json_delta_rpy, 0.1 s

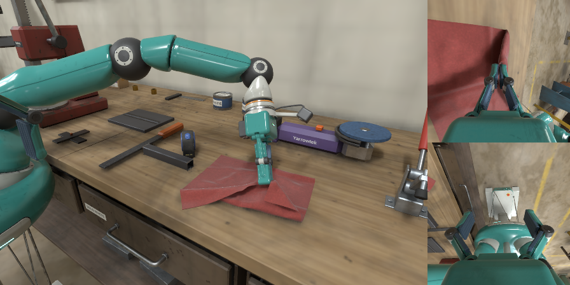R 495 42 205, 0 0 -100, 0 -100 0, 96. L 646 426 49, 37 -48 -79, 1 -85 52, 2. Camera 809 -7 346, -50 75 -43, 83 56 -1

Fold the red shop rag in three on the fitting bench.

{"left": {"position": {"x": -0.5, "y": 2.1, "z": -2.2}, "rotation": {"roll": -0.4, "pitch": -0.3, "yaw": 0.1}, "grip": 0.00}}
